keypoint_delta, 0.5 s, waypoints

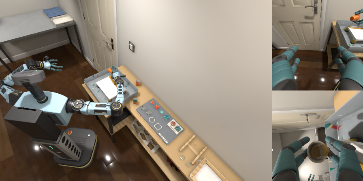R -153 1034 1026, -37 17 91, 1 98 -18, 38, tips 19 -27 131, 19 27 131, -19 27 131, -19 -28 131. L -678 977 1005, 64 52 58, 67 0 -74, 100, tips 19 58 131, 19 -58 131, -19 -58 131, -19 58 131. Base. Camera 1174, 6 79 60, 100 -8 0

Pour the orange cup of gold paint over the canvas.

R547505444503484501495493503t500500500i500500500m500489498r500514497 L500500500502500496496500503t500499501i500500500m500499501r500500501 B500500500
